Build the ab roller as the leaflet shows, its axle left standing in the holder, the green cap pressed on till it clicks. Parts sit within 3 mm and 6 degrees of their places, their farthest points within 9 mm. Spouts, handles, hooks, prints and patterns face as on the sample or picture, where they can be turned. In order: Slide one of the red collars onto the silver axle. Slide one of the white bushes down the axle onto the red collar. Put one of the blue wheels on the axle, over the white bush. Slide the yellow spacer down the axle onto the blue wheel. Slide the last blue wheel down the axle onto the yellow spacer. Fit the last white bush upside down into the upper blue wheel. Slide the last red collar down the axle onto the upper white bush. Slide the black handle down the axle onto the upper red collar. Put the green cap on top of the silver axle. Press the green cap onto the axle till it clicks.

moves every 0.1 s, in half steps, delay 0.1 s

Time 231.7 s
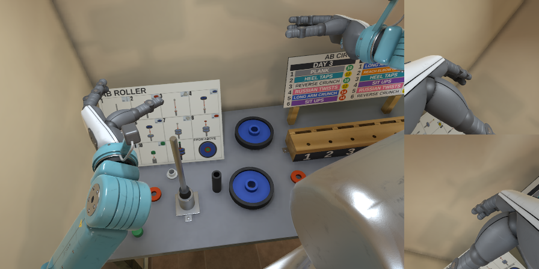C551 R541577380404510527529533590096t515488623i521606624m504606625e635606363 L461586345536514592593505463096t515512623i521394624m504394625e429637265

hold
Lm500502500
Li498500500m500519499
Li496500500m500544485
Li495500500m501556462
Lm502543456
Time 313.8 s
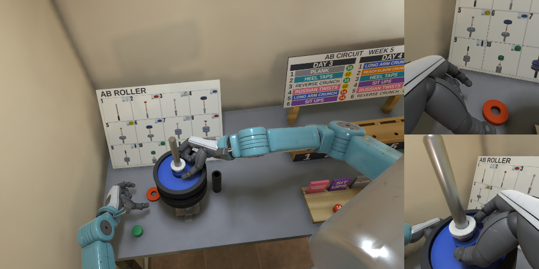C551 R475663353434562458447500585024t515519624i515572625m507545563e588657368 L436705354555573541560500420052t515499624i515408625m506457574e449671247

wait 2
R500498500
R498496499
hold
R496498499
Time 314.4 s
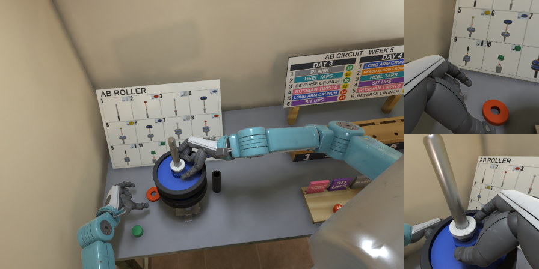C551 R475663353434562458447500585024t515519624i515572625m507545563e588657368 L436705354555573541560500420052t515499624i515408625m506457574e449671247

R497500500
R498502499
hold
R500502500
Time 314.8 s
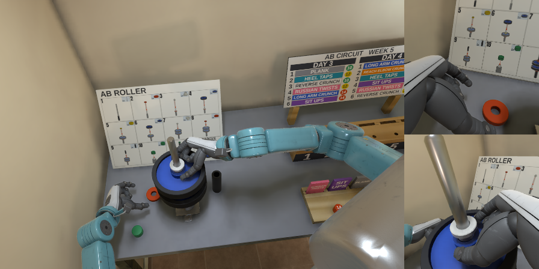C551 R474663352434562458447500585024t515519624i515572625m507545563e587657367 L436705354555573541560500420052t515499624i515408625m506457574e449671247

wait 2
Rt501507499i501493499
Rt499500500i499500500
Rt500499500i500501500
Rt500498500i500502500
Rt500498500i500502500
Rt500497500i500503500
Rt500496500i500503500
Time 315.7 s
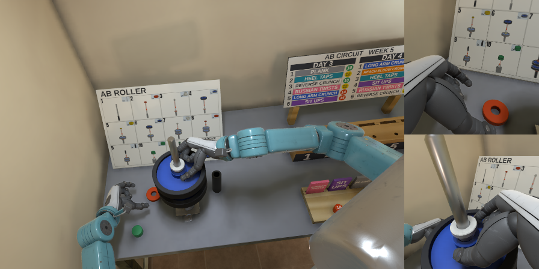C551 R474663353434562458447500585028t515517624i514575625m507545563e588657367 L436705354555573541560500420052t515499624i515408625m506457574e449671247

Rt500497500i500503500
Rt500499500i500503500
hold
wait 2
R500488500i500499500
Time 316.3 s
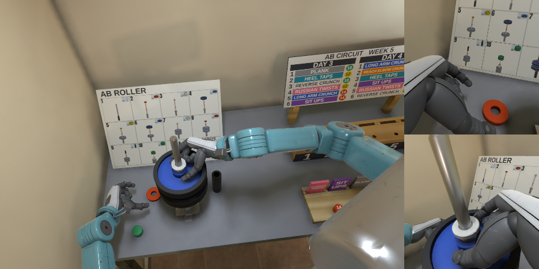C551 R474663353434562458447500585033t515514624i515579625m507545563e588657367 L436705354555573541560500420052t515499624i515408625m506457574e449671247

R500468500
R501454498i501500500m500499504
R504452501m500498507e495470511
R504462501i500501500m500499509e498474510
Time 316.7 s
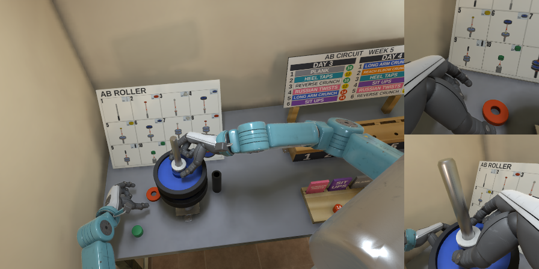C551 R475656352434562458447500585032t515514624i515579625m507544565e586654368 L436705354555573541560500420052t515499624i515408625m506457574e449671247

R502480501e501488506
R500496500m500501505e502498501
R500500500
hold
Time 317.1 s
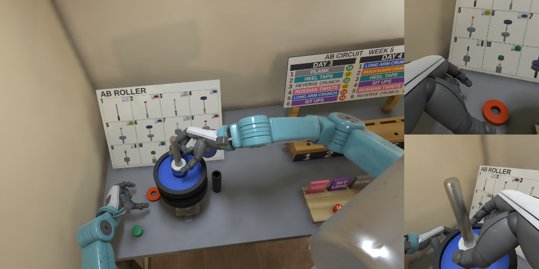C551 R475653353434562458447500585033t515514624i515579625m507544574e586651370 L436705354555573541560500420052t515499624i515408625m506457574e449671247

Rt500506500i500494500
R502502501t500511500i500489500
R503502502t500512500i500488500
R505502503t500511500i500489500
Rt500503500i500495500
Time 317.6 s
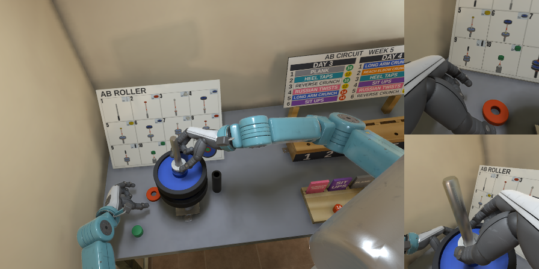C551 R476653353434562458447500585017t515524624i515569625m507544574e587651370 L436705354555573541560500420052t515499624i515408625m506457574e449671247

R503502502t500503500i500496500
Ri500497500
Rt501509498i502490498m500500498
R500502500t500501500i500499500m499500500
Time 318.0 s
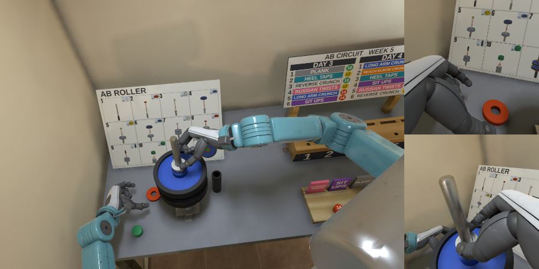C551 R476653353434562458447500585011t515527624i515564625m507544574e587651370 L436705354555573541560500420052t515499624i515408625m506457574e449671247

Rt500501500i500502500
R500508500i499504501
R500516500
R500524500
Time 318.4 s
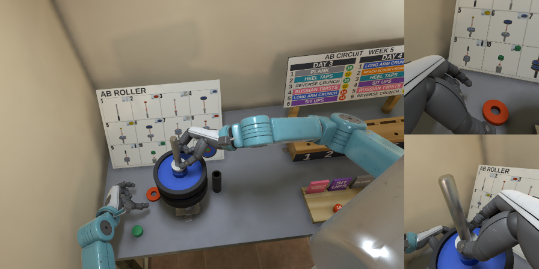C551 R476654353433562458447500585008t516530624i516563625m506544574e588652369 L436704354555573541560500420052t515499624i515408625m506457574e449671247

R500530500500500500500
R502534501t498499501
R502538501i499502500
R500538500
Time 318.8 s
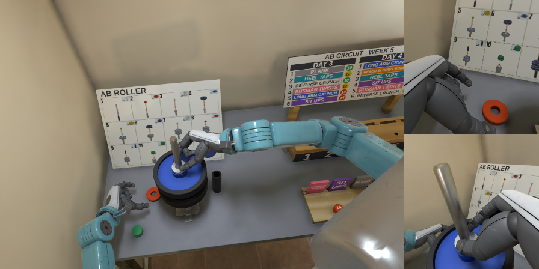C551 R476657353433561458447499585008t517530624i516563626m506544574e589654369 L436704354555573541560500420052t515499624i515408625m506457574e449671247

R500546500t496499500
R500550500t494499500i498503500
hold
R497538500t491498500
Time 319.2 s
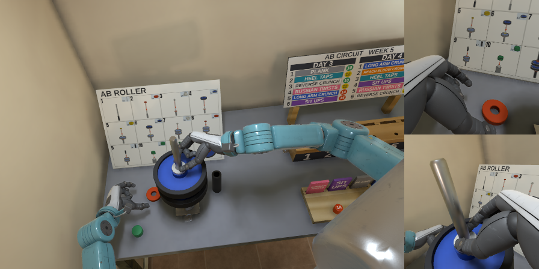C551 R477658353431559458447497584008t520531625i517563625m506544574e590656368 L436704354555573541560500420052t515499624i515408625m506457574e449671247

R497518500t490498500e492490504
R497508500t489497500i496503501
R497508500t490497499
Rt490497499i496503501
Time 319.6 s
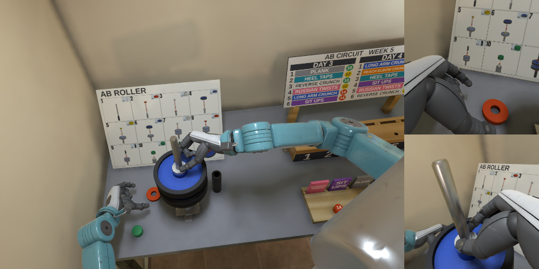C551 R476658353432561458447499585008t517531625i516563625m506544574e589655369 L436705354555573541560500420052t515499624i515408625m506457574e449671247

hold
hold
R499506502t495494500i497506500 L507512507t500495500i500505500
R500500500t495493500i497507500 L517526514
